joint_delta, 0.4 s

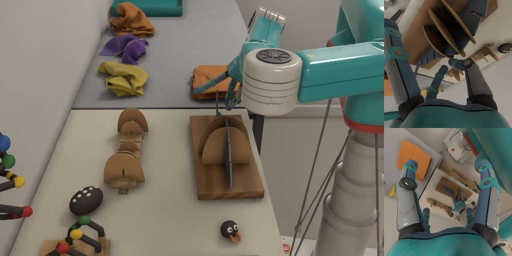R joints 122 47 -55 109 135 -104 11, 248 -80 440, 0 0 -100, 0 100 0, 126, tips 0 -73 123, 72 0 123, 0 72 123, -72 0 123. L joints 80 53 -69 129 71 -95 16, 403 169 159, 34 8 -94, -24 97 0, 6, tips 0 10 123, 94 0 110, 0 -9 122, -91 0 113. Torso joints 427. Camera 333 1101 682, 15 -83 -54, -98 -18 1

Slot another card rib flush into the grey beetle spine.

L504572535383543544317510t500505501i502500498m500494501r494500495
